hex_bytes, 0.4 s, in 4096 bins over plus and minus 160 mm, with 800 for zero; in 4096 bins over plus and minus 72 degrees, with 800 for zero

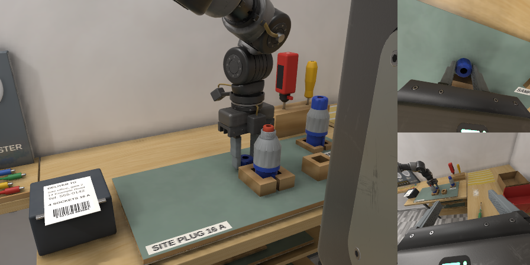R 725 -27 306, -48 34 81, 87 1 50, 110. L 92 320 629, 0 100 0, 89 0 46, 36. Camera 355, -1 37 93, 100 3 0

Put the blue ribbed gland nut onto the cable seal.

8008008008008008000008018086EF8027FF7D7BE7
